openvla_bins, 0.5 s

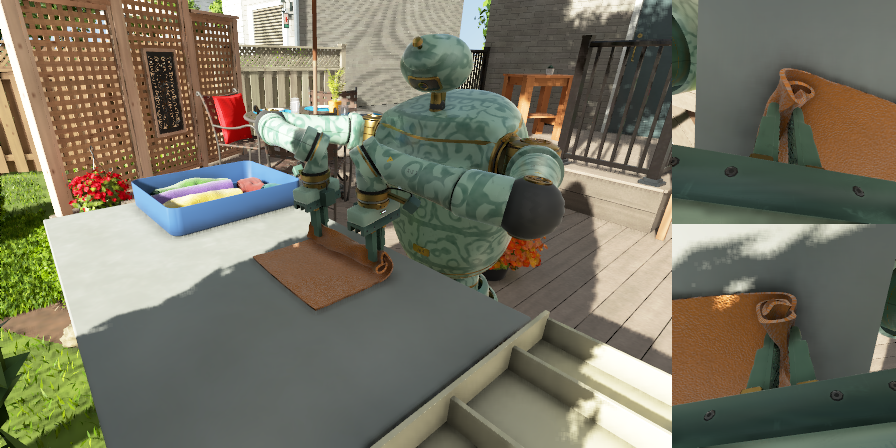R -37 14 955, 7 89 45, 68 -38 63, 11. L 86 64 834, 8 88 46, -73 37 -57, 10. Base. Camera 1232, 1 -92 -39

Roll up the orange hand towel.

126 126 126 163 145 89 14 132 124 130 161 144 90 12 128 128 128
